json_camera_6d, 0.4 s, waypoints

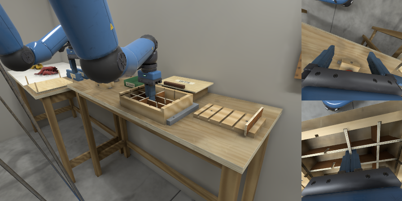R 0 -8 747, 6 92 38, -70 -23 68, 5. L -377 -153 922, 6 92 38, -83 -17 54, 94. Base. Camera 1172, -6 -92 -38
{"right": {"position": [0.000, -0.008, 0.747], "rotation": [-0.715, 0.306, -0.628, -0.696, -0.235, 0.678], "gripper": 0.005}, "left": {"position": [-0.377, -0.153, 0.922], "rotation": [-0.561, 0.349, -0.751, -0.826, -0.172, 0.537], "gripper": 0.094}, "base": [0.000, 0.000, 0.000]}

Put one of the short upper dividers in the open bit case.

{"right": {"position": [0.001, -0.002, 0.749], "rotation": [-0.715, 0.307, -0.628, -0.696, -0.235, 0.678], "gripper": 0.000}, "left": {"position": [-0.377, -0.153, 0.922], "rotation": [-0.561, 0.349, -0.751, -0.826, -0.171, 0.537], "gripper": 0.094}, "base": [0.000, 0.000, 0.000]}
